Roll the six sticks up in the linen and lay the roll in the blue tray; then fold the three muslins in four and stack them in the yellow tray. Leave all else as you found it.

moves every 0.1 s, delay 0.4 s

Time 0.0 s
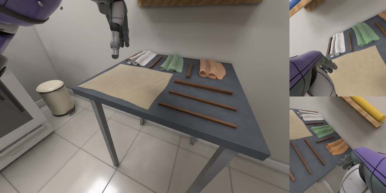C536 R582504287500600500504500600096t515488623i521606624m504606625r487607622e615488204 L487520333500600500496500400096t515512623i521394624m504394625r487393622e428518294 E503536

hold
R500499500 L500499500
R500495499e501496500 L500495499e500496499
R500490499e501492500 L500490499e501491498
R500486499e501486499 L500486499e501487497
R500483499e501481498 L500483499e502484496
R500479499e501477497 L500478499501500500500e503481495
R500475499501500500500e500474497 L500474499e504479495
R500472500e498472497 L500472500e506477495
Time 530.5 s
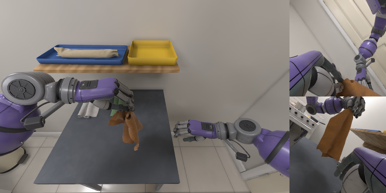C545 R541616305452587513416450523034t514523624i521572625m504572625r487572622e618564235 L488564303556582510419557486000t517452621i523440626m504447624r487449622e395575253 E500545

hold
hold
hold
hold
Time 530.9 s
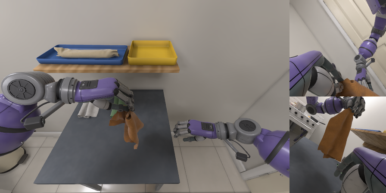C545 R541616305452587513416450523034t514523624i521572625m504572625r487572622e618564235 L488564303556582510419557486000t517452621i523440626m504447624r487449622e395575253 E500545

hold
hold
hold
hold
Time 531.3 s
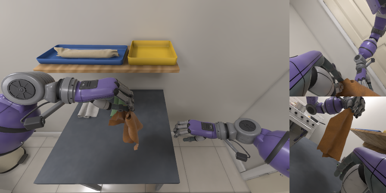C545 R541616305452587513416450523034t514523624i521572625m504572625r487572622e618564235 L488564303556582510419557486000t517452621i523440626m504447624r487449622e395575253 E500545

hold
hold
hold
hold
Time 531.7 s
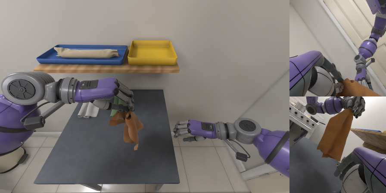C545 R541616305452587513416450523034t514523624i521572625m504572625r487572622e618564235 L488564303556582510419557486000t517452621i523440626m504447624r487449622e395575253 E500545

hold
hold
hold
hold
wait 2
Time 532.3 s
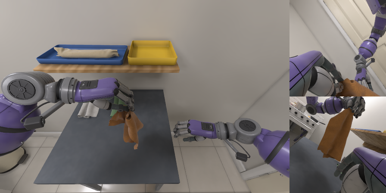C545 R541616305452587513416450523034t514523624i521572625m504572625r487572622e618564235 L488564303556582510419557486000t517452621i523440626m504447624r487449622e395575253 E500545

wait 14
R500500502 L500500501 B499500500
R501500503 L501500503 B497501500
R501500505 L501500505 B495501500
R501500507 L501500507 B493501500
R501500509 L502500509 B491502500
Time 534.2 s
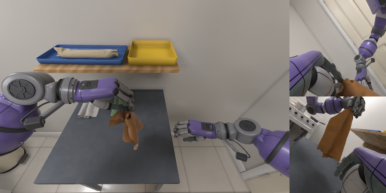C545 R541616305452587513416450523034t514523624i521572625m504572625r487572622e618564235 L488564303556582510419557486000t517452621i523440626m504447624r487449622e395575253 E500545

R502500510 L503500510 B489502500
R502499512 L502499512 B488502500
R502499513 L502500513 B486502500
R503500514 L503500514 B486503500
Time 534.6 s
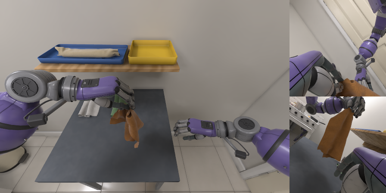C545 R541616307452587513416450523034t514523624i521572625m504572625r487572622e617565236 L488564305556582510419557486000t517452621i523440626m504447624r487449622e397575254 E500545

R503500515 L503500515 B485503501
R503500516 L502499517 B484503501
R503500516 L503500517 B483503500
R504500517 L503500516 B483503500
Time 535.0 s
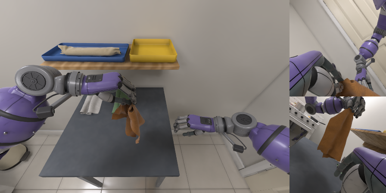C544 R543617312451587512416450522034t514523624i521572625m504572625r487572622e617568240 L490565310556582510419557485000t517452621i523440626m504447624r487449622e400577257 E500545

R503500516 L503500515 B484502500
R502500516 L503500516 B484502500
R503500515 L503500516 B485503500
R503500514 L503500514 B486503500
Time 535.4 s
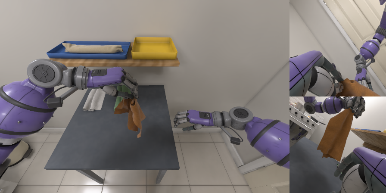C545 R543617319451587512416450522034t514523624i521572625m504572625r487572622e612571244 L489565317556582510419557485000t517452621i523440626m504447624r487449622e402577263 E500545

R502500512 L501500512 B487502500
R502500512 L502500512 B488502500
R503501510500501500500 L503500511 B490502500
R502500509 L502499508 B492501500
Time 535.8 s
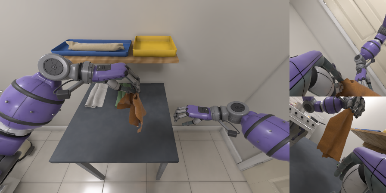C545 R545616326451586512416450522034t514523624i521572625m504572625r487572622e610571249 L492563324556582510419557485000t517452621i523440626m504447624r487449622e406575268 E500545

R501500507 L501500507 B493501500
R501500505 L501500505 B495501501
hold
L499500501
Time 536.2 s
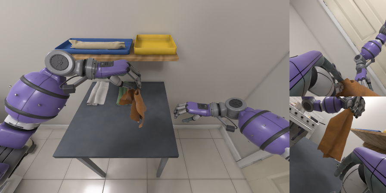C545 R542620327451586513417450523034t514523624i521572625m504572625r487572622e604577249 L489567325556582510419557486000t517452621i523440626m504447624r487449622e405579268 E500545

hold
hold
R500500500
L500500500500501500500
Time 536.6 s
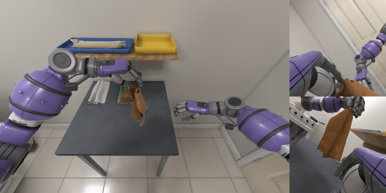C544 R544618339451587513416450522034t514523624i521572625m504572625r487572622e605576262 L491566337556582510419557485000t517452621i523440626m504447624r487449622e409577278 E500545

hold
hold
hold
hold
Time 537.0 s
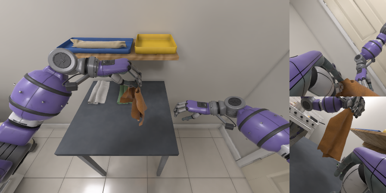C546 R547619334452587513417450524034t514523624i521572625m504572625r487572622e607576255 L494567333556582509419557486000t517452621i523440626m504447624r487449622e411577275 E500545

hold
hold
hold
hold
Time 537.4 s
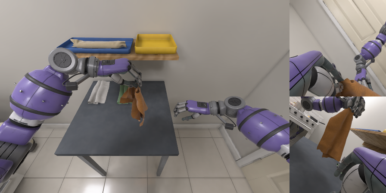C546 R547619334452587513417450524034t514523624i521572625m504572625r487572622e607576255 L494567333557582509419557487000t517452621i523440626m504447624r487449622e411577276 E500545

hold
hold
hold
hold
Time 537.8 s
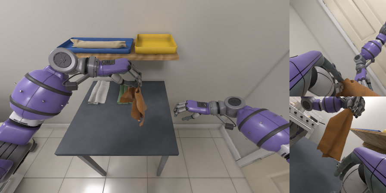C546 R547619334452587513417450524034t514523624i521572625m504572625r487572622e607576255 L494567333557582509419557487000t517452621i523440626m504447624r487449622e411577276 E500545

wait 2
R499498498502503499500 L500496501500499500500
R496495495505506498500 L500491502500498499500
R494492491508510496500 L500485502500496499500
R492490488509513495500 L500481503500495499500
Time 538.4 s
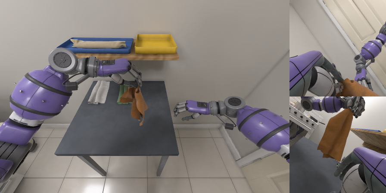C546 R547619334452587513417450524034t514523624i521572625m504572625r487572622e607576255 L494567333557582509419557487000t517452621i523440626m504447624r487449622e411577276 E500545

R491489488510514495500 L500479504501495499500
R491489488511513495500t501497500i500502500m500502500r500502500 L500480505501495499500
R493491491509511496500i500503500m500503500r500503500 L500484504500496499500
R495493493507508498500t500497500 L500488502500497499500
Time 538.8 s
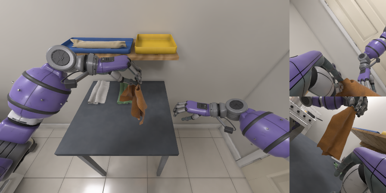C546 R546618333455587520417451527034t514523624i521572625m504572625r487572622e611574250 L494564333557582510420558485000t517452621i523440626m504447624r487449622e411576276 E500545

R497496495505507498500 L500490502500497499500
R496496495505507498500 L500490502
R491493493505505498500 L500490502501498500500
R490492492506506498500e493522481 L500489502501497500500
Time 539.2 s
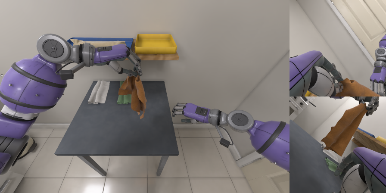C546 R543613329469585542420453536038t515521624i521573625m504573625r487574622e617567242 L494555336557581515422559479000t517452621i523440626m504447624r487449622e410573279 E500545

R493493492507509497500e487533473 L500487503500496499500
R495492493508511497500e480540468 L500485503500496499500
R494491492510513496500 L500483504500496499500
R493491491511513494500 L500481504501495499500
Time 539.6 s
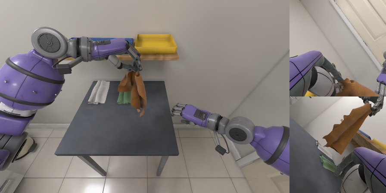C546 R541611327475583551422452540040t515519624i521574625m504575625r487575622e619564240 L494551336557580517423560477000t517452621i523440626m504447624r487449622e410571280 E500545

R492491491512512493500 L500480504501495499500
R490492492513508493500 L500482503500495499500
R488494493514503492500 L500485503500496499500
R486496495515498490500 L500490502
